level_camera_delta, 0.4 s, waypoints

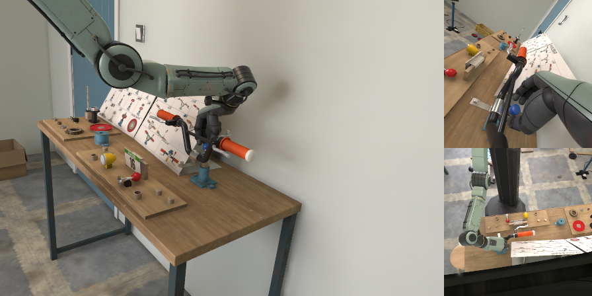R -12 352 1040, -1 100 2, -52 -2 86, 39, tips 19 27 149, 31 85 150, 9 86 150, -13 49 73. Base. Camera 498, 4 33 94, 99 -11 0

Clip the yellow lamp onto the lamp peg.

R486438498502499498509t500495500i500505500m500504500r500499506 B500500500
